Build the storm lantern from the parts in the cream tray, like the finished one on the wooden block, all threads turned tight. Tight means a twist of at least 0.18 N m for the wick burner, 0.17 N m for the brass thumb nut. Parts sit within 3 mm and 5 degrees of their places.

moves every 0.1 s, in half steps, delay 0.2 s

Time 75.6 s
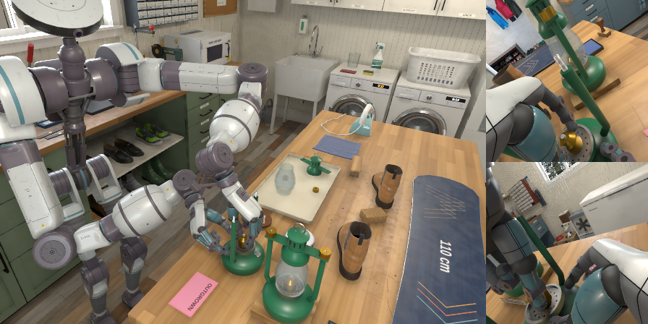C530 R497679432582548470466499406031t527522653i525595655m509554591e363693434 L508670430500600499412501547005t507460653i538424655m509445587e511590552

Lt495501500i504497500
Lt499503499i501495499
Lt506508500i494492500
Lt515510500i486490500
Lt519509500i483492500
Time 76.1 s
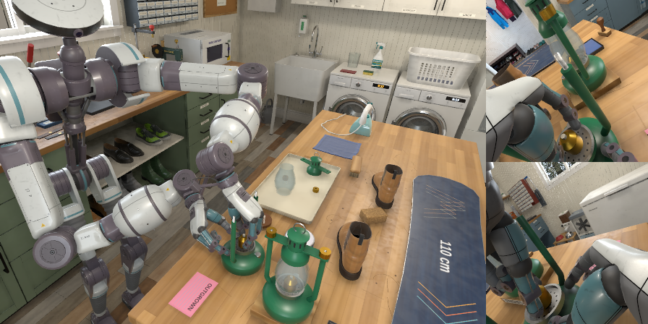C530 R497679432582548470466499406031t527522653i525595655m509554591e363693434 L508670430500600500412501547005t501459653i543422654m509445587e511590553

Lt515504499i487497499
Lt508496499i493505499
Lt503489498i498511498
Lt501487498i500513498
Lt499488498i502512498
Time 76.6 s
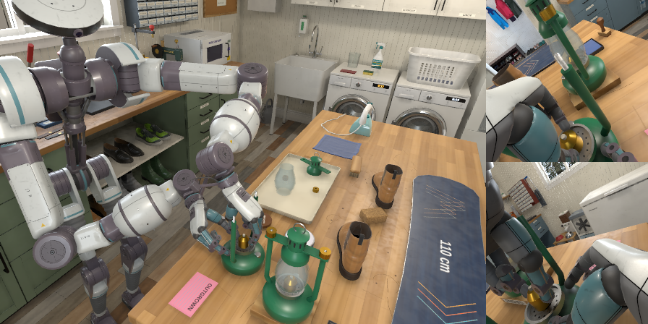C530 R497679432582548470466499406031t527522653i525595655m509554591e363693434 L508670430501600499412501547017t522468652i524415654m509445587e511590553

Lt497488498i503512498
Lt496488497i505512497
Lt495487497i506513497
Lt495485498i507514497
Lt495484498i506514497
